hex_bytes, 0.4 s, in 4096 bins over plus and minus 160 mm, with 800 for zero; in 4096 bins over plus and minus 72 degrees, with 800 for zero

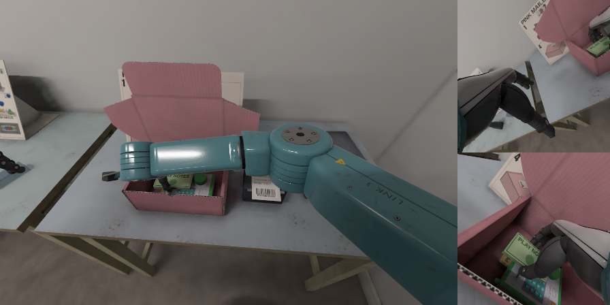R -172 442 321, 0 100 0, 7 0 100, 53, tips 15 9 124, 21 78 126, 4 78 126. L -446 291 178, 0 100 0, 10 0 -99, 96, tips 15 12 123, 21 -106 124, 4 -106 125. Base. Head -6 46. Camera 492, 0 72 70, 100 0 0

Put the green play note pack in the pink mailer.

80080080080080080051E7FE7C57FF8018628017FF861801800800800800800800000800800800800800800800800800800800800800800
